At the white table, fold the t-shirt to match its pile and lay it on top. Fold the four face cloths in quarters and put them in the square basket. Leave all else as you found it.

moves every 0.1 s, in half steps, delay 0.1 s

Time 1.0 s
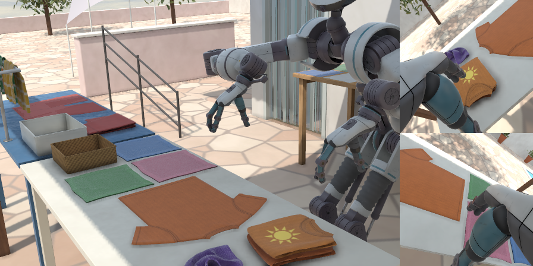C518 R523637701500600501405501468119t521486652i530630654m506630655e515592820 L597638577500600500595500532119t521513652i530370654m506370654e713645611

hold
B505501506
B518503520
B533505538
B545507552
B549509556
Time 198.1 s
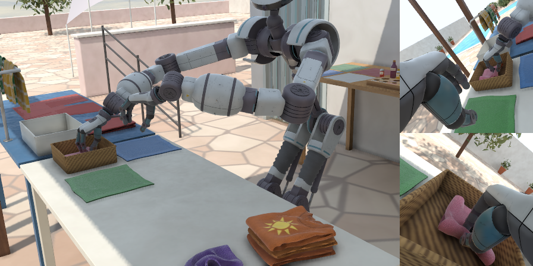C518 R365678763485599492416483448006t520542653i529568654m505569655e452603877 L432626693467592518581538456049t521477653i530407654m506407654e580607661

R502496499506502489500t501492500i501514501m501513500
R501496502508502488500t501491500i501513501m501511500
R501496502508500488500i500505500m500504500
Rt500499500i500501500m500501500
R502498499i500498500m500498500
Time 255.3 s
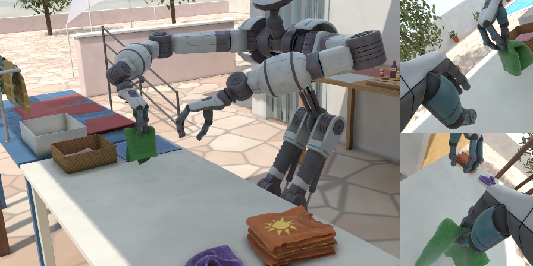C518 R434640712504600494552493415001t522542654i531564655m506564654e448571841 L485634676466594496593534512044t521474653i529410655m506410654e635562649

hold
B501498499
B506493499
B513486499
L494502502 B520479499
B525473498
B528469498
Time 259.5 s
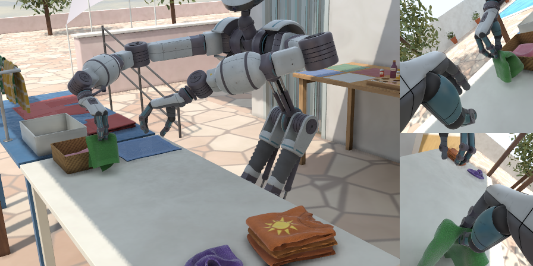C518 R391649719510598484551481416001t522543654i531564655m506564655e418584846 L449633694467594495593534512044t521474653i529410655m506410654e595561658

R463534526488500492500 L480494545502500495500
R464526534489500494500i497472487 L479492548500500496500e453480502
R469520539490500496500 L479494548500500496500
R470512543491500495500 L482492544
R469510545493500494500e501518523 L483492542499500498500
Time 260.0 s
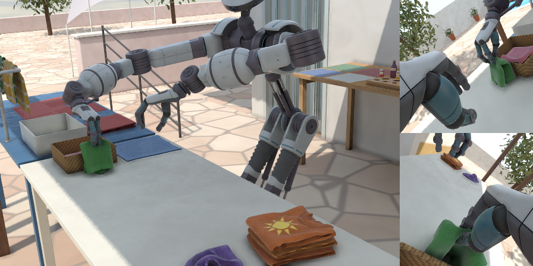C518 R382655727515596475550471418001t522543654i530564655m506564655e419594851 L444631705470595496595530512044t521474653i529410655m506410654e583558658

R471508545494500496500e499512524 L484494539499498498500
R470508543495500498500e501516523 L484496539
R475510543e502524521 L485498537
R476508540500500500500 L486496534502498499500
R478510540503500501500 L487496531501498497500
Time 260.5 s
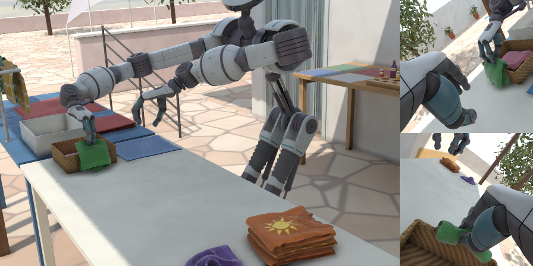C518 R375657739518594471549466420001t522543654i530564655m506564655e419598858 L440630716471596496595529514044t521474653i529410655m506410654e573556660

R480510534503500501500 L489498531
R483508531503500503500 L490496528499498498500
R484508528505500502500 L491498525
R485506526505500502500 L491498521e478494505
R490506522503500503500e494492507 L492498516e481492506
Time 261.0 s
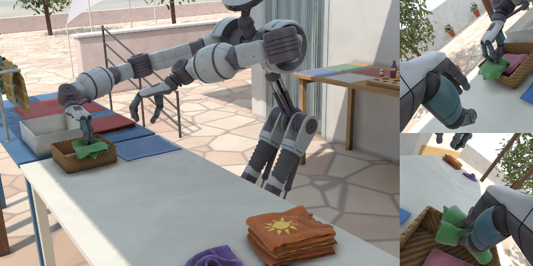C518 R369660748516595474549469418001t522543654i530564655m506564655e419599861 L437629724473596496595528515044t521474653i529410655m506410654e566555661

R495502513 L495498509
hold
R502504499502500499500
L502500499
hold
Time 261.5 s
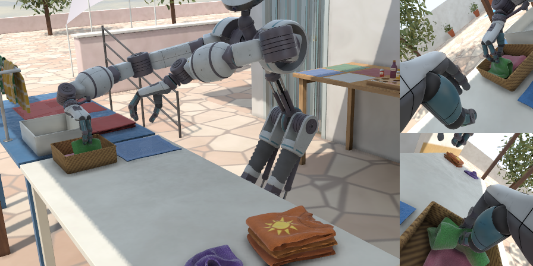C518 R369660750515596475549471418001t522543654i530564655m506564654e419597862 L436629725473596496595528515044t521474653i529410655m506410654e564555662

hold
hold
R502498499 L502500499
R504498498 L504498498
hold
hold
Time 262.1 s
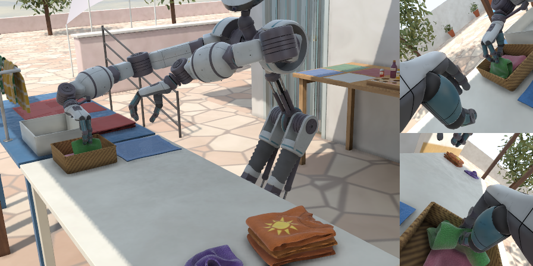C518 R369660750515596475549471418001t522543654i530564655m506564654e419597862 L437629725473596496595528515044t521474653i529410655m506410654e565555661

hold
R495494509
R491488519
R488484524501500502500 L500500500
R487488527503500503500
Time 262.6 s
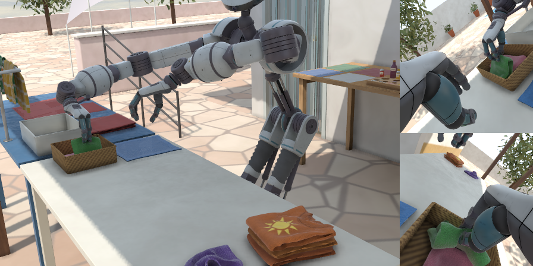C518 R367658753515596476549471418001t522543654i530564655m506564654e418596864 L437629725473596496595528515044t521474653i529410655m506410654e565555661

R484490530505500502500
R483492531
R483496531505498502500
R483502533506498504500e498486512
R486510534506500504500e498488516
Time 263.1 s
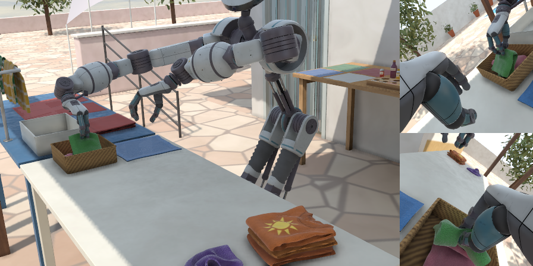C518 R362657763512597480551477417001t522542654i530564655m506564654e418594868 L437629725473596496595528515044t521474653i529410655m506410654e565555661

R486520534506500504500
R487530531508500503500
R487534527509500505500
R490534522509500505500
R494530516509500505500
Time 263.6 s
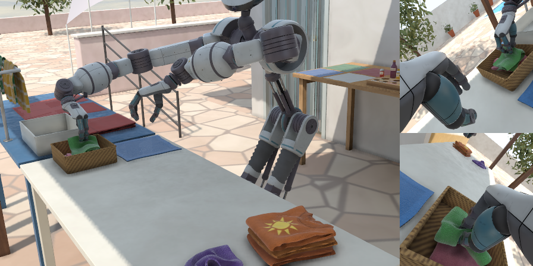C518 R359665771508599487551485415001t522542654i530563655m506563654e418595870 L437629725473596496595528515044t521474653i529410655m506410654e565555661

R496530512509500505500
R497530508509500505500
R496528506507500506500
R498524505506500504500e498496496
hold
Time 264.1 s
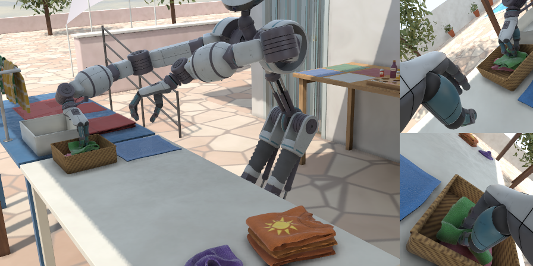C518 R358672773504600493552492415001t522542654i530563655m506563654e418596869 L437629725473596496595528515044t521474653i529410655m506410654e565555661

R500504500503500501500
hold
hold
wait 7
R500500500
R503488497 L499500498
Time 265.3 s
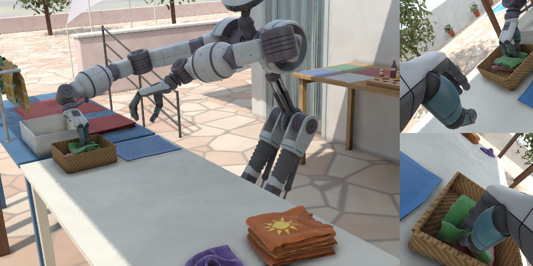C518 R358672773504600494552493415001t522542654i530563655m506563654e418595869 L437629725473596496595528515044t521474653i529410655m506410654e565555661

R503474492 L500498496
R504466490 L502498495
R508464488 L502498495
R509460485 L501498493
R509456481 L501498493
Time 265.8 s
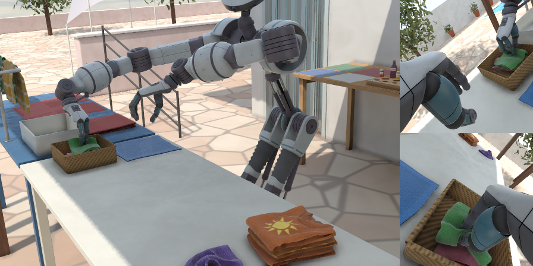C518 R360664770504600494552493415001t522542654i530563655m506563654e417591870 L437628723473596496595528515044t521474653i529410655m506410654e566555661

R512454476e499472498 L501498493
R513454475501500502500 L502498490500502500500
R513450475 L502496490
R514450477503500501500 L502498490500502500500
R514438477502502499500 L500496489500502500500
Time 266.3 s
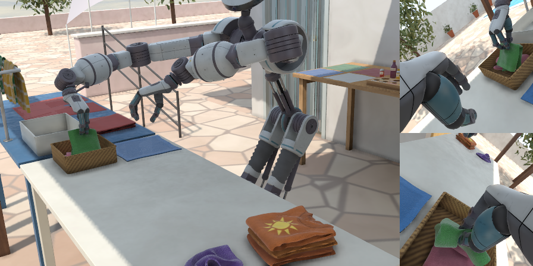C518 R363651763502600495552495414001t522542654i530563655m506563654e417584869 L437628721473596496595528514044t521474653i529410655m506410654e569555661

R512432482502506499500e497460503 L499496487
R512436486503510501500e498458512 L499496487500502500500
R512440488501514502500e500464520 L498496486
R517456489500516500500 L498496484500504500500
R520472492502520499500 L498498486
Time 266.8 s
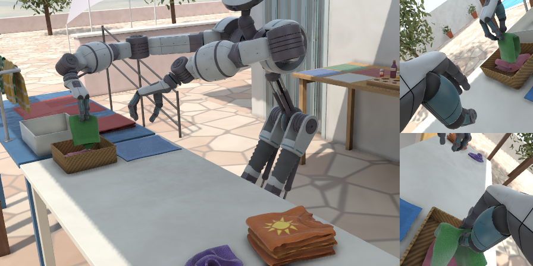C518 R367634759502600497541497409001t521542654i530563655m506563654e416575873 L437626717473596497596527511044t521474653i529410655m506410654e571554660

R528480495500526500500t505541483 L496498484500506500500
R536480502500530500500 L495498483502506499500
R544482508500534500500e507468564 L495498483501506497500
R548484510500536500500m501487494e510462565 L495498483499508498500e503484501
R549490514500538500500e511462558 L493498483499508498500
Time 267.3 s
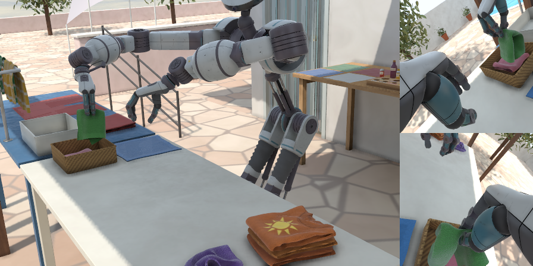C518 R378630760500600499511499401001t520542654i530562655m508564655e418567887 L436626712474597498596526505044t521474653i529410655m506410654e573552660

R548492512500536500500 L491494484500506500500
R548498512499534498500 L492498486500506500500
R547502515499532498500 L491500484499506498500
R546498516500530500500t506541482 L490498487500506500500
R547498515500530500500e512466530 L491498489500506500500
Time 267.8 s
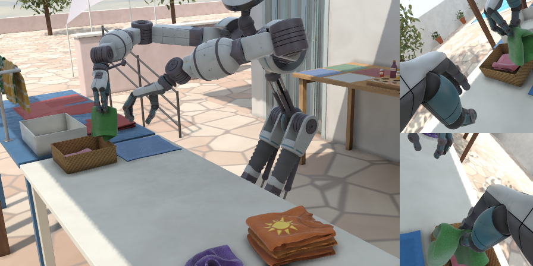C518 R390629764499600499482499402001t520542654i530562655m508564655e421559899 L433625709474597500597526500044t521474653i529410655m506410654e573549661

R548500517499530498500e511466526 L493500488
R548500517501528497500 L494498490499504498500
R544502518501526497500 L494498490499504498500
R544504518502526499500 L492496490500504500500
R543506521502524499500 L492500492502504499500
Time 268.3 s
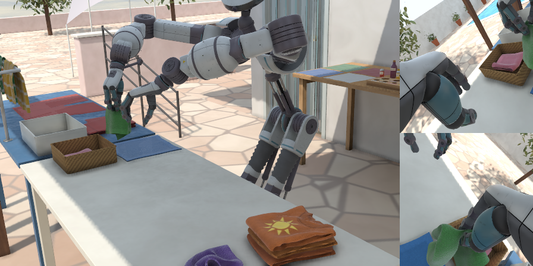C518 R404630769500600499455499411001t519542654i530561655m508564655e424553905 L431625706475597501597525495044t521474653i529410655m506410654e572546662

R543504519500522500500 L492500492500504500500
R540506518500522500500e505494513 L494500492500504500500
R537506517502520499500 L493498494
R535504516501516497500 L493498494500502500500
R530506514501514497500 L496500495499502498500
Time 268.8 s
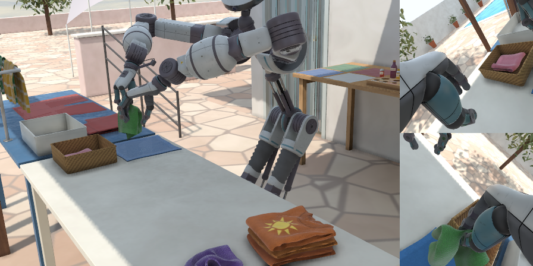C518 R414631774500600499440500420000t518542654i530561654m508564655e425553909 L430625704476597502597524493044t521474653i529410655m506410654e571545662

R516504508502510499500 L497500497
hold
hold
hold
hold
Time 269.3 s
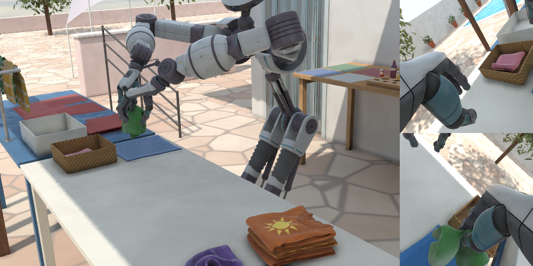C518 R415631775500600500437500422000t518542654i530561654m508564655e425553909 L429625704476597502597524492044t521474653i529410655m506410654e570544663

hold
hold
hold
hold
hold
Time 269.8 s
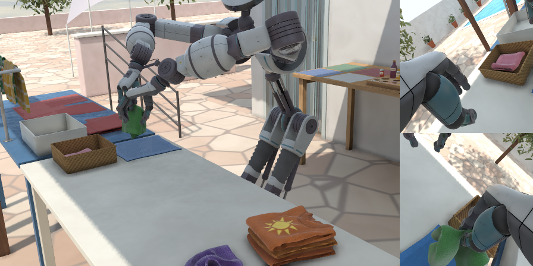C518 R415631775500600500437500422000t518542654i530561654m508564655e425553909 L429625704476597502597524492044t521474653i529410655m506410654e570544663

hold
hold
hold
hold
hold
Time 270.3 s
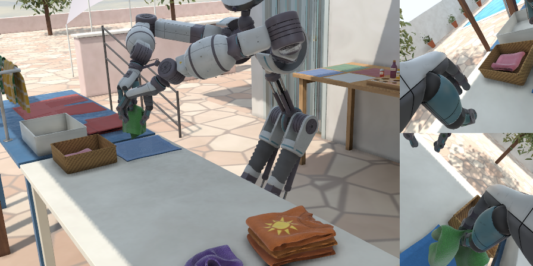C518 R415631775500600500437500422000t518542654i530561654m508564655e425553909 L429625704476597502597524492044t521474653i529410655m506410654e570544663

hold
hold
hold
hold
hold
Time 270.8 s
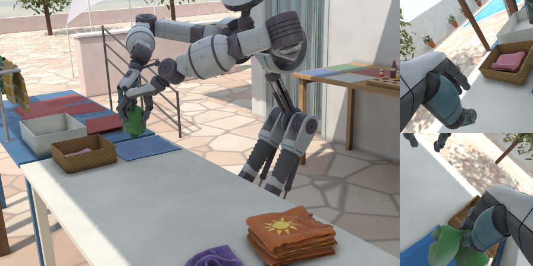C518 R415631775500600500437500422000t518542654i530561654m508564655e425553909 L429625704476597502597524492044t521474653i529410655m506410654e570544663

hold
B499500500
B494498500
B482493501
B468488501
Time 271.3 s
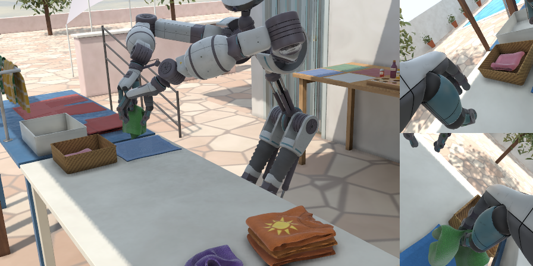C518 R418632777501600501438501422000t518542654i530561654m508564655e427553911 L432626707477597503597523493044t521474653i529410655m506410654e572544665

R508494510 B457483500
B449479500
B446478501
R499500503498500501500 B449479501
B456482500
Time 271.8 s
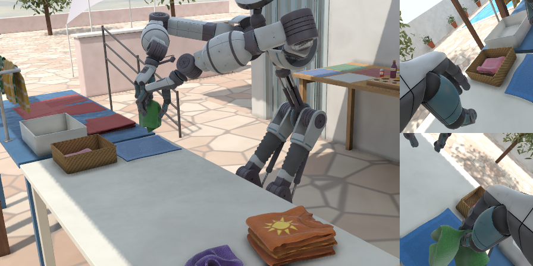C518 R437631803500600499438499422000t518542654i530561654m508564655e444553934 L451624732476597502597524492044t521474653i529410655m506410654e590544688

B466486500
B480492500
hold
hold
hold
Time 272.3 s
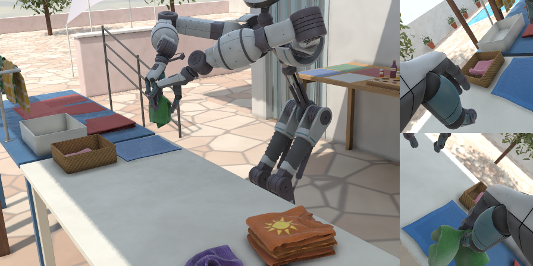C518 R441631808500600500438500422000t518542654i530561654m508564655e451553943 L455625737476597502597524493044t521474653i529410655m506410654e596544697

hold
hold
hold
hold
hold
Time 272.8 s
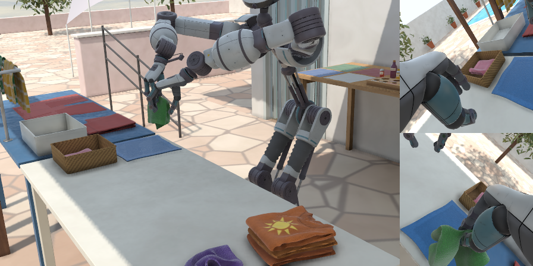C518 R441631809500600499438499422000t518542654i530561654m508564655e451553943 L455624738476597502597524492044t521474653i529410655m506410654e596544697

hold
hold
hold
hold
hold
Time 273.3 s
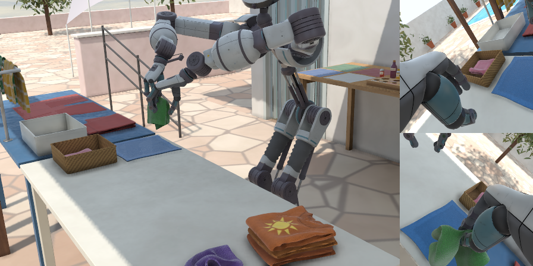C518 R441631808500600500438500422000t518542654i530561654m508564655e451553943 L455625738476597502597524493044t521474653i529410655m506410654e596544697

hold
hold
hold
hold
hold
